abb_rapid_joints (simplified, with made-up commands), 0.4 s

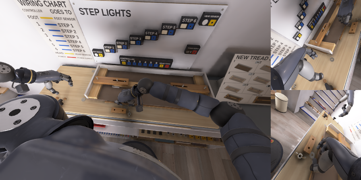R joints 65 0 -93 91 78 -53 -22, 323 200 911, 0 0 -100, -34 94 0, 21, tips 17 22 107, 17 72 107, 6 43 74, -10 40 66, -21 39 60. L joints 75 136 -98 121 119 -40 -48, 225 526 1017, 0 0 -100, -97 26 0, 62, tips 15 -8 125, 23 -85 126, 7 -85 126, -10 -40 66, -21 -39 60. Torso joints 768. Base. Head 26 56. Camera 114 32 1467, 50 25 -83, 44 -90 0
T_ROB_R: MoveAbsJ [64.5,-0.3,-92.8,91.0,77.5,-53.1,-21.7], v10, fine, tool0;
T_ROB_R: g_MoveTo 21.2;
T_ROB_R: Set_thumb [16.6,21.8,106.6];
T_ROB_R: Set_index [16.7,72.5,107.3];
T_ROB_R: Set_middle [6.3,43.4,74.1];
T_ROB_R: Set_ring [-9.7,40.1,66.0];
T_ROB_R: Set_little [-21.4,39.1,59.6];
T_ROB_L: MoveAbsJ [75.2,135.8,-97.6,120.9,118.7,-39.8,-48.3], v10, fine, tool0;
T_ROB_L: g_MoveTo 61.6;
T_ROB_L: Set_thumb [15.2,-8.4,124.7];
T_ROB_L: Set_index [23.4,-84.9,125.6];
T_ROB_L: Set_middle [6.7,-85.0,125.6];
T_ROB_L: Set_ring [-9.7,-40.3,66.1];
T_ROB_L: Set_little [-21.0,-39.4,59.5];
Set_torso [767.7];
Set_base [0.0,0.0,0.0];
Set_head [26.1,56.0];

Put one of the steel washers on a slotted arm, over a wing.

T_ROB_R: MoveAbsJ [62.6,-0.6,-93.8,89.0,76.6,-51.7,-23.4], v50, fine, tool0;
T_ROB_R: g_MoveTo 21.6;
T_ROB_R: Set_thumb [16.8,21.9,106.3];
T_ROB_R: Set_index [16.7,72.8,107.3];
T_ROB_R: Set_middle [6.3,43.1,73.8];
T_ROB_R: Set_ring [-9.6,40.2,65.2];
T_ROB_R: Set_little [-21.2,39.6,58.9];
T_ROB_L: MoveAbsJ [75.3,135.9,-97.6,120.9,118.7,-39.8,-48.4], v10, fine, tool0;
T_ROB_L: Set_thumb [15.2,-8.7,124.7];
T_ROB_L: Set_index [23.4,-85.1,125.6];
T_ROB_L: Set_middle [6.6,-85.2,125.7];
T_ROB_L: Set_ring [-9.8,-40.2,65.8];
T_ROB_L: Set_little [-20.8,-39.4,59.6];
Set_head [25.9,56.0];
